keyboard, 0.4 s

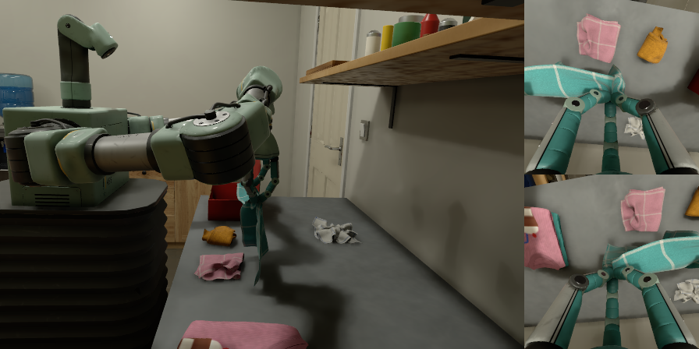R -6 209 779, 0 100 0, 54 0 84, 1, tips 0 -5 147, 8 7 147, -8 6 146. L -21 210 946, 0 100 0, -68 0 73, 2, tips 0 7 147, 10 -4 146, -7 -6 147. Base. Camera 443, 1 20 98, 100 -4 0

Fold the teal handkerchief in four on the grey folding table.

R> z9 L> z9
